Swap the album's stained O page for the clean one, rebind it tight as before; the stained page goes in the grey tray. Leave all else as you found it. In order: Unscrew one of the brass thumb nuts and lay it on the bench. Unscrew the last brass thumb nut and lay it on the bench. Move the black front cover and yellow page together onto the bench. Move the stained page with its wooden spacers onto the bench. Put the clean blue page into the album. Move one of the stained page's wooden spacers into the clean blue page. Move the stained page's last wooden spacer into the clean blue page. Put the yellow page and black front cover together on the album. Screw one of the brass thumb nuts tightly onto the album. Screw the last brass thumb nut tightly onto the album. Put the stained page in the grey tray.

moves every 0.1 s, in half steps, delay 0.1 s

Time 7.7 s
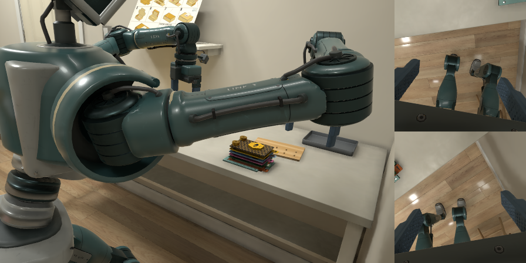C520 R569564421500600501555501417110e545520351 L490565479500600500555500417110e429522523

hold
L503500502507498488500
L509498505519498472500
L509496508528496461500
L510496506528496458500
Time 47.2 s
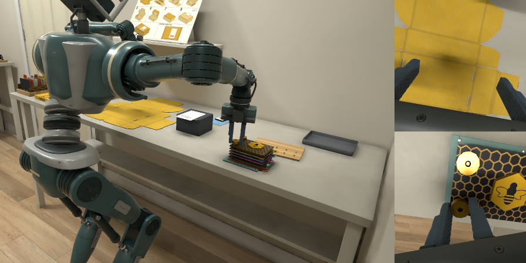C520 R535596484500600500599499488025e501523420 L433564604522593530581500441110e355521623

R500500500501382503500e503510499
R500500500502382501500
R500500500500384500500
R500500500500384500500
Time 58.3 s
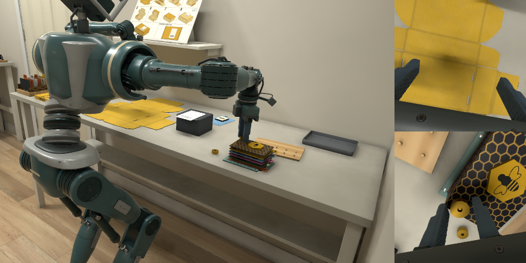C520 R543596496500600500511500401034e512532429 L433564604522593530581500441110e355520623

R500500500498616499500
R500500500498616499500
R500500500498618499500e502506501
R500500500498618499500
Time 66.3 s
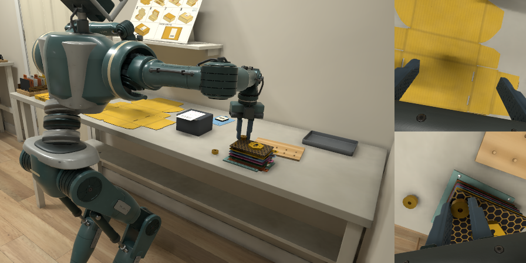C520 R543596496500600500599500517023e512533429 L433564604522593530581500441110e355520623

R499500502502382501500
R500500500502382501500
R500500500502382501500
R500500500502382501500
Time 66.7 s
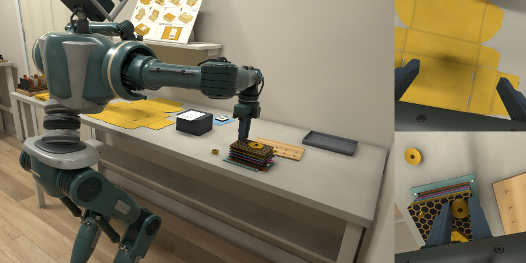C520 R543596496500600500548500588023e512533429 L433564604522593530581500441110e355520623

R500500500502382501500
R500500500502382501500
R500500500502382501500
R500500500502382501500e502508501
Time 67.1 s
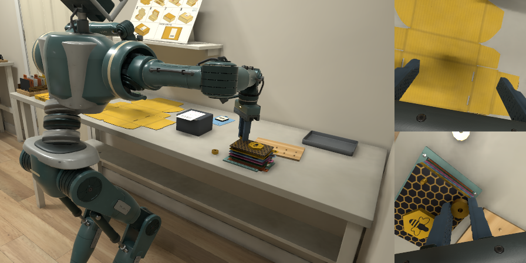C520 R543596496500600499462500592023e512532429 L433564604522593530581500441110e355520623

R500500500502390501500
R501500503502432501500
R499502502502476501500
hold
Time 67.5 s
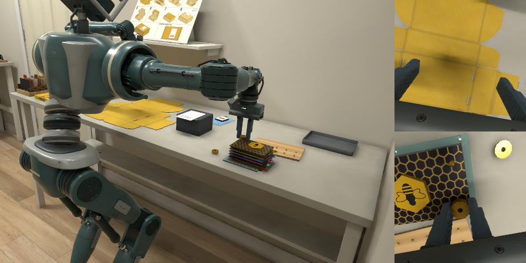C520 R543596496500600499414501552023e512533429 L433564604522593530581500441110e355520623

R500500500
R500500500502508501511
R500500500500550500500
R500500500499594502500
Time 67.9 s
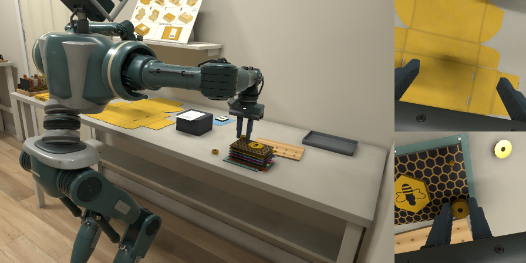C520 R543596496500600500418500557028e512533429 L433564604522593530581500441110e355520623

R500500500499614502500
R500500500500618500500
R500500500498618499500
R500500500498618499500
